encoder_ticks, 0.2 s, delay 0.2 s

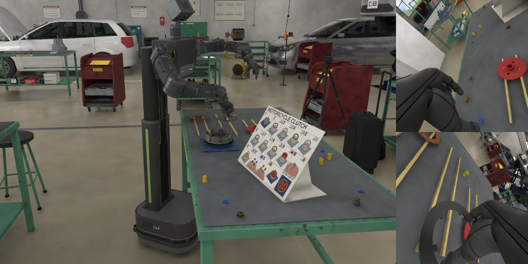R joints 58 48 -87 115 68 -41 -36, 417 -61 953, 26 2 -96, -10 99 -1, 45, tips 14 1 106, 13 82 106, 5 37 62, -9 34 56, -18 33 50. L joints 104 86 -104 125 80 -54 18, 452 302 1138, 0 0 -100, -91 42 0, 34, tips 13 -8 105, 13 -71 105, 5 -37 62, -8 -34 56, -18 -33 50. Torso joints 851. Base. Camera 1081 -1905 1504, -40 86 -31, 91 42 0
2707,2590,1056,3353,2826,1578,1643,45,14,1,106,13,82,106,5,37,62,-9,34,56,-18,33,50,3236,3023,865,3468,2963,1436,2250,34,13,-8,105,13,-71,105,5,-37,62,-8,-34,56,-18,-33,50,851,0,0,2048

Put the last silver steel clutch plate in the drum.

2683,2705,1122,3457,2687,1536,1915,81,13,-37,86,15,116,86,5,37,63,-9,34,56,-18,33,50,3236,3022,864,3468,2962,1436,2251,34,13,-8,105,13,-71,105,5,-37,62,-8,-34,55,-18,-33,50,851,0,0,2048
